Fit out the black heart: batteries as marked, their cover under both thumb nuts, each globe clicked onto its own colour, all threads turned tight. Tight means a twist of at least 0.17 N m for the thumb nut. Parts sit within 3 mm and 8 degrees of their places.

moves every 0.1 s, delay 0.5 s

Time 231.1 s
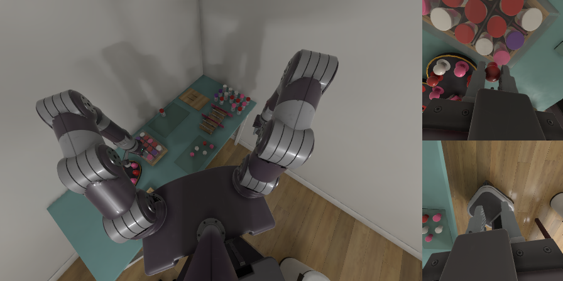C563 R564674350500600500592500461028e552555320 L395696324501600501597499476025e406573307 E483563

L444508473
L454514478
L470518486
L486518493
L496511497
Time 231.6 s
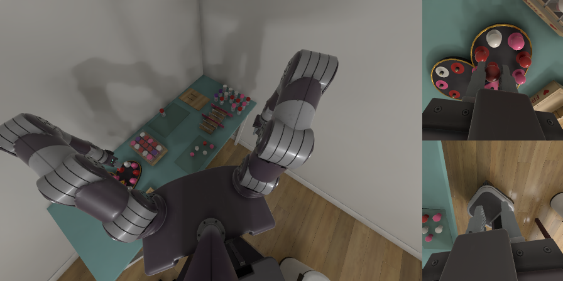C563 R564674350500600500592500461028e552555320 L361697308501600501597499477025e386577291 E483563

L500504498
hold
L501499499
hold
hold
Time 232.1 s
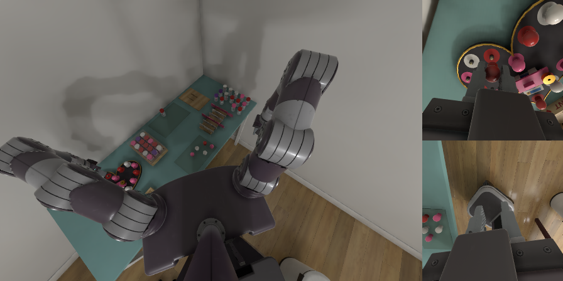C563 R564674350500600500592500461028e553555320 L341704299501600500597499477025e376589283 E483563

L501499500
L502499500
hold
L501499500
hold
hold
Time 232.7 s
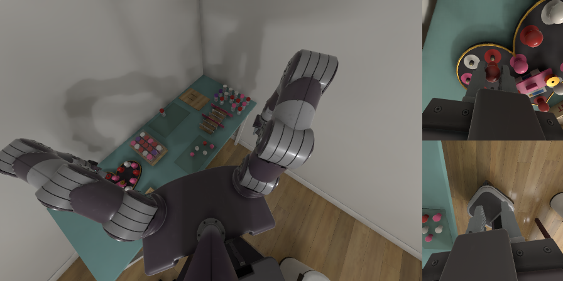C563 R564674350500600500592500461028e552555320 L341705299500600500597500477025e376590283 E483563

L500506499
L500513498
L500515498
L500513499
L501511499
L501509500
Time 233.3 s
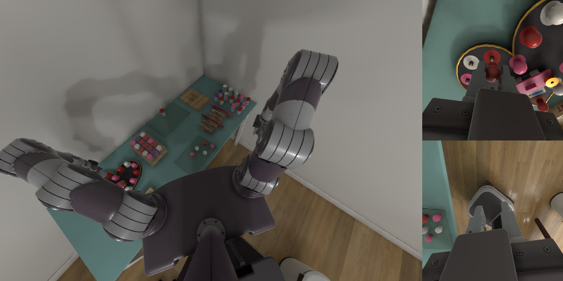C563 R564674350500600500592500461028e552555320 L341705299500600500597500477025e376590283 E483563

L501509500
L501508499
L501508499
L501510499
L501511499
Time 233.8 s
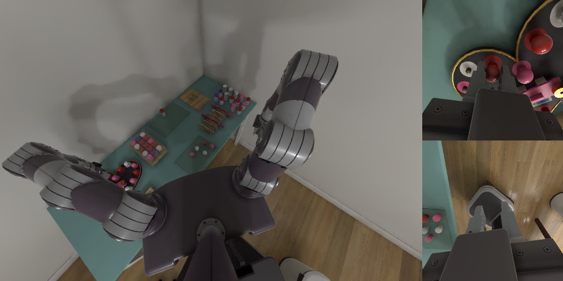C563 R564674350500600500592500461028e552555320 L341713299500600500597500477025e375596284 E483563

L500509499
L501504499
L501499499
L501498499
L501497499
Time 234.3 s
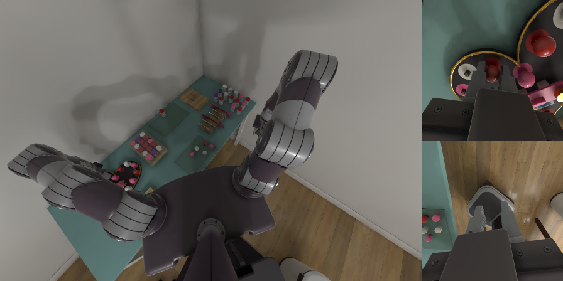C563 R564674350500600500592500461028e551555320 L340715299500600500597500477025e373599284 E483563

hold
hold
L500497500500500500511
hold
L501498499
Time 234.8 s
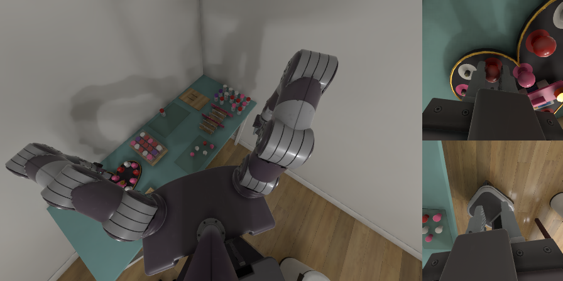C563 R564674350500600500592500461028e553555320 L341715299500600500597500477025e375598284 E483563

hold
L501498499
L501489500
L502478500
L507468501
L516464504500500500504
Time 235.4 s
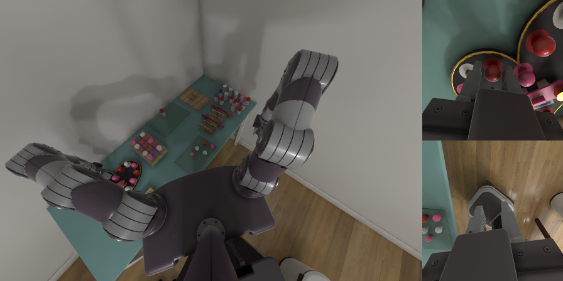C563 R564674350500600500592500461028e552555320 L341714299500600500597500477036e374598284 E483563

L533469511
L550478517
L560488520500501499500
L564495521
L565499521500501499500
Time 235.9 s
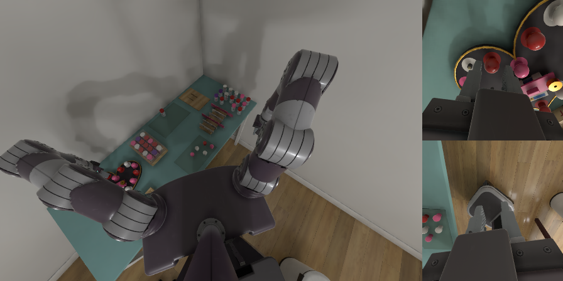C563 R564674350500600500592500461028e553555320 L342706299500600500597500477036e376590284 E483563

L566500521
L566500521
L566500521500501499500
L566500521
L566500522
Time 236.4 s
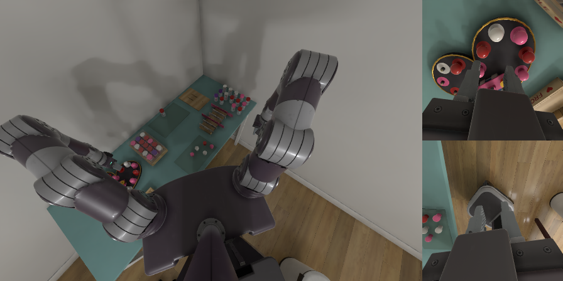C563 R564674350500600500592500461028e552555320 L367696308499600500597501476040e389575293 E483563

L566500522501501499500
L566500521
L566499522
L566499522500501499500
L565500522
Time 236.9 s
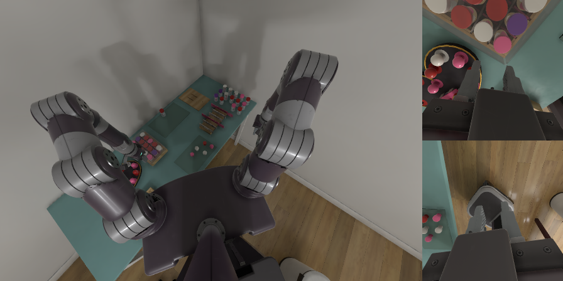C563 R564674350500600500592500461028e552555320 L401696320499600500597501475040e410571307 E483563

L565500522500501499500
L565502521
L564506520
L553514517501501499500
L539520513
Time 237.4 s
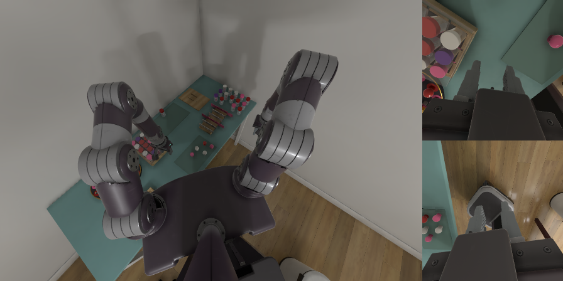C563 R564674350500600500592500461028e552555319 L435696332499600500596501474040e438571316 E483563

L522523507
L508521502
L501513500
L500504499
hold
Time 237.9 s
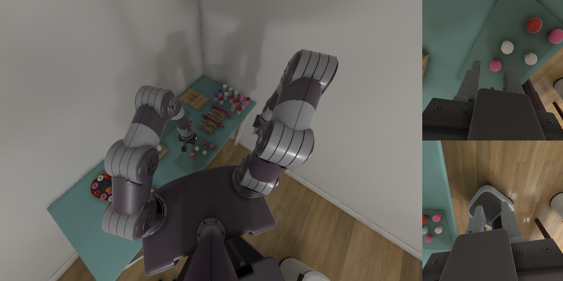C563 R564674350500600500592500461028e551555319 L467699344499600500596501472040e462578318 E483563

hold
hold
hold
L499500499
L498500499
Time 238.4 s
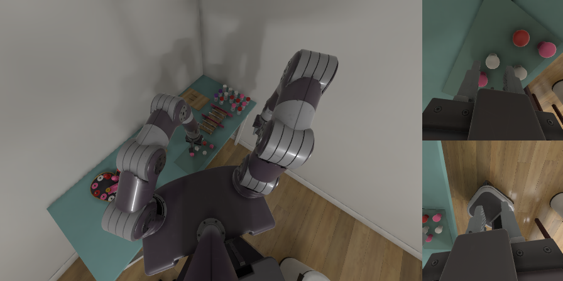C563 R564674350500600500592500461028e552555319 L473708346500600500596500472040e467586320 E483563

hold
hold
hold
L500509499
L500519499
L499523498
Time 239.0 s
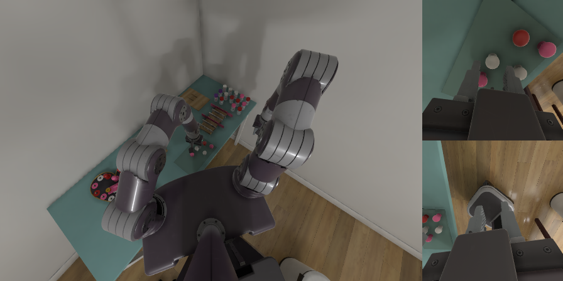C563 R564674350500600500592500461028e551555319 L473708346500600500596500472040e466586320 E483563

L499520499
L499512499
hold
hold
L500499499
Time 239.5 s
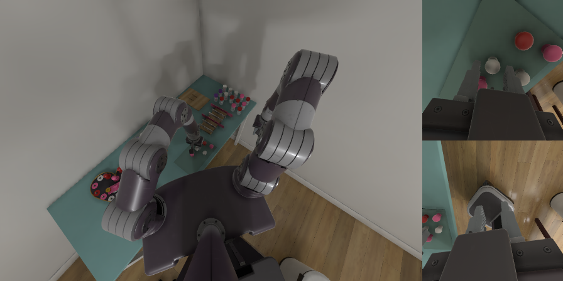C563 R564674350500600500592500461028e551555319 L473713346500600500596500472040e467590321 E483563

L500499499500500500460
hold
hold
hold
hold
hold
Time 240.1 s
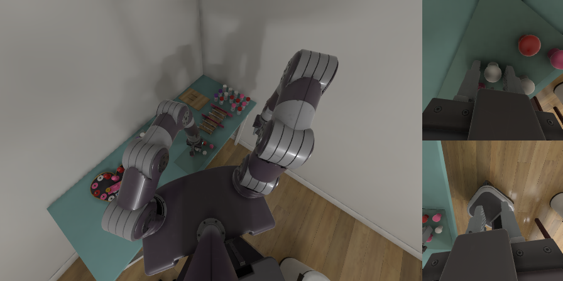C563 R564674350500600500592500461028e551555319 L473718346500600500596500472040e467595322 E483563

L499489499
L499478499
L496466498500501500500
L489460496499502500500
L472462491499503500500
L456471485500503500500
L445482481500503500500
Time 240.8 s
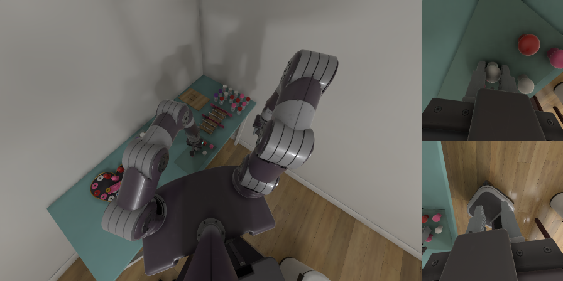C563 R564674350500600500592500461028e551555319 L473716346500600500596500472025e467594322 E483563

L439492478499504500500
L436498478499504501500
L435499478500504501500
L436500477500505501500
Re500500499 L436500477500505501500e448498492
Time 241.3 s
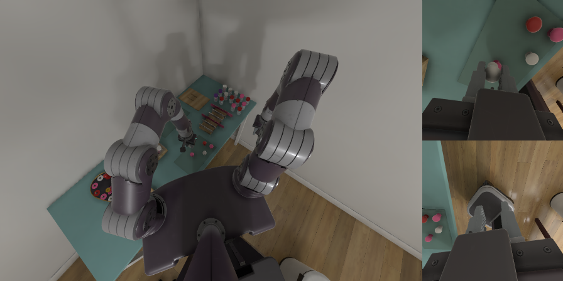C563 R563674350500600500592500461028e551555319 L462698342500600501595500468025e458576318 E483563

L435500477500504501500
L435500477500504501500
L435501476499504501500
L436500476499504501500
L436500477500504501500
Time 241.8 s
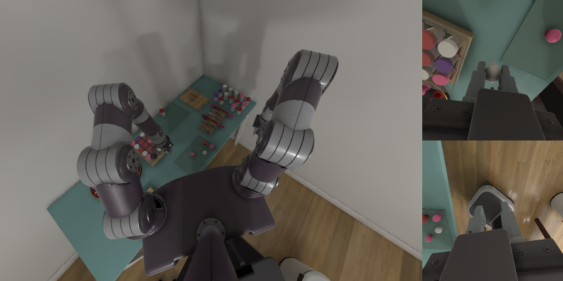C563 R564674350500600500592500461028e552555319 L430696331501600500592499461025e433571315 E483563

L435499478500505501500
L436500477500505501500
L435500477500504501500
L435500477499504501500
L436500477499504501500
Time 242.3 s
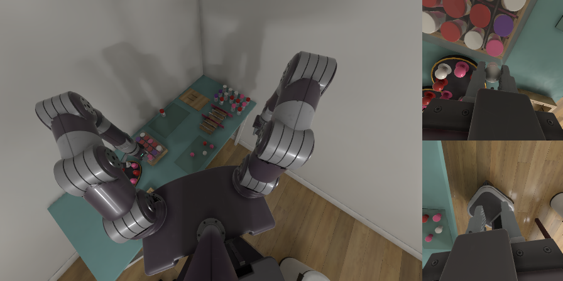C563 R564675350500600500592500461028e552556319 L396697319501600500589499454025e406573306 E483563

L437501478500504501500
L438503478500505501500
L445508480500504501500
L455514484500503502500
L472518490500502502500
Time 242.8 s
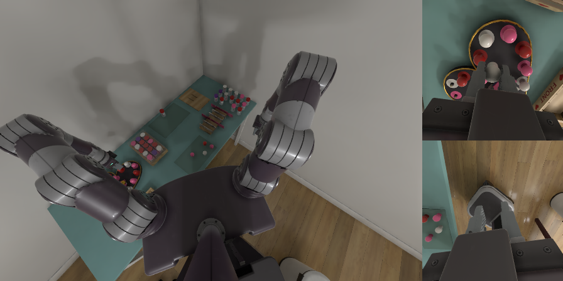C563 R564675350500600500592500461028e552556319 L362697308501600500585499447025e387577291 E483563

L487518495500502501500
L496511498
L500503499500500501500
hold
hold
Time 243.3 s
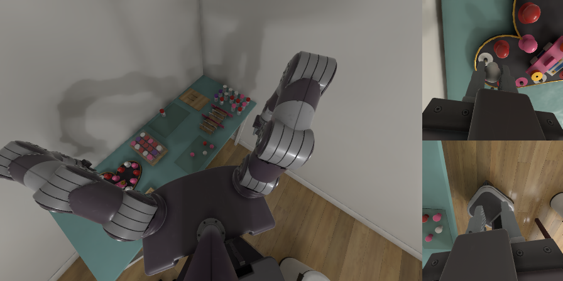C563 R564674350500600500592500461028e552556320 L333701298501600500581499441025e374591281 E483563

hold
hold
L502499500
hold
hold
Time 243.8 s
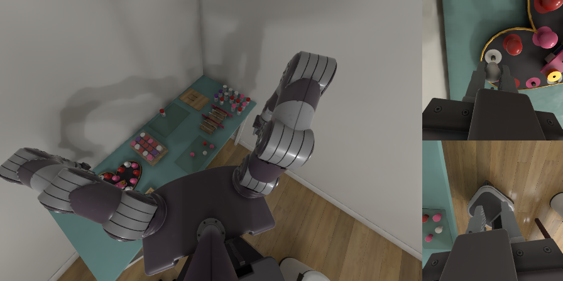C563 R564674350500600500592500461028e552556320 L329706296500600500580500440025e373597280 E483563

hold
L501506498
L500513498
L500515498
L500512499
L502511499
